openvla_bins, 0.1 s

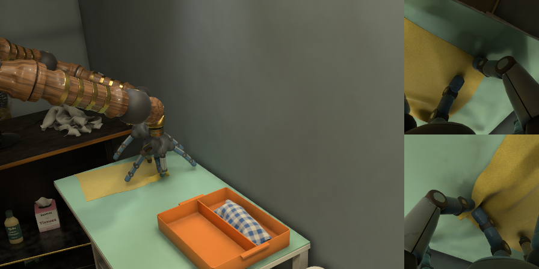R -165 162 1881, 7 92 40, -34 -35 87, 0, tips 0 -6 171, 141 0 162, 0 13 170, -140 0 162. L -235 96 2039, 8 91 40, -15 -39 91, 28, tips 0 15 180, 146 0 157, 0 -32 179, -146 0 157. Base. Camera 900, -7 -91 -40

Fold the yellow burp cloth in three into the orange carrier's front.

128 128 129 128 128 128 0 128 128 128 127 128 129 128 128 129 131 128 130 128 128 127 128 128 128 28 128 127 128 128 128 128 128 128 128 128 128 128 128 128 128
